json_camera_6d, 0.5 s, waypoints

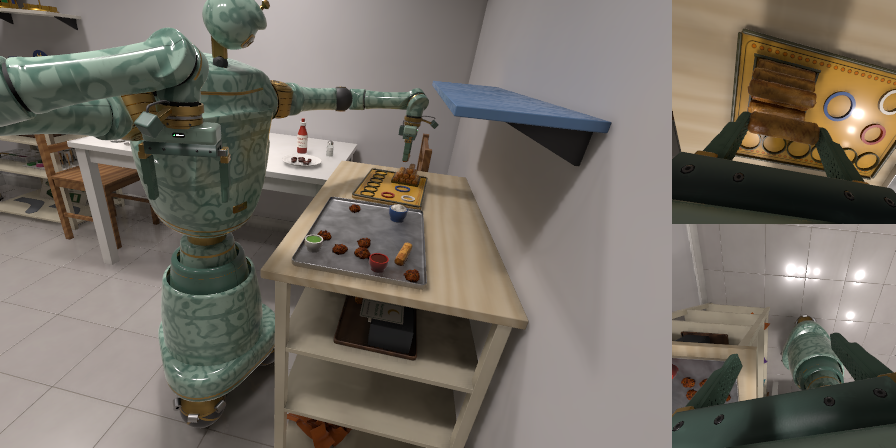R -258 -54 606, -9 89 44, -99 -3 -12, 110. L 285 -277 1389, -9 90 43, -29 39 -87, 79. Base. Camera 460, 8 -89 -44
{"right": {"position": [-0.258, -0.054, 0.606], "rotation": [0.096, 0.447, -0.889, -0.992, -0.033, -0.124], "gripper": 0.110}, "left": {"position": [0.285, -0.277, 1.389], "rotation": [0.954, 0.205, -0.221, -0.287, 0.391, -0.875], "gripper": 0.079}, "base": [0.000, 0.000, 0.000]}

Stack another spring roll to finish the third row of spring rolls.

{"right": {"position": [-0.258, -0.054, 0.606], "rotation": [0.096, 0.448, -0.889, -0.992, -0.034, -0.125], "gripper": 0.110}, "left": {"position": [0.289, -0.269, 1.401], "rotation": [0.954, 0.203, -0.222, -0.288, 0.399, -0.870], "gripper": 0.078}, "base": [0.000, 0.000, 0.000]}
